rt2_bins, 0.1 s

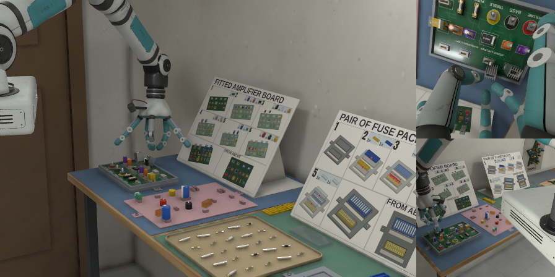R 501 377 71, -8 -23 -97, 32 92 -24, 23, tips 0 -19 144, 108 -35 134, 11 15 144, -12 17 144, -110 -36 132. Base. Camera 228 -1583 650, 21 94 -27, 98 -22 0

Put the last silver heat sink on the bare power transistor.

0 129 129 127 121 132 90 227 128 124 130 131 127 125 130 130 129 127 130 129 125 127 125 128 128 128
